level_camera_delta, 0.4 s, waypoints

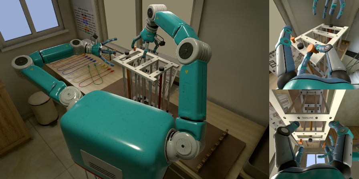R 33 437 927, -26 92 28, -96 -27 -2, 100, tips 0 -57 123, 57 0 123, 0 57 123, -56 0 123. L -135 488 1003, 99 16 -3, 8 -60 -80, 9, tips 0 10 123, 76 0 122, 0 -13 122, -75 0 122. Base. Camera 946, -2 61 80, 100 3 0

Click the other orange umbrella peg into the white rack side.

R500500500500500500501t500500500i500500500m500500500r499500500 L512504507566514509491t500492496i500500500m500512494r500500499 B500500500
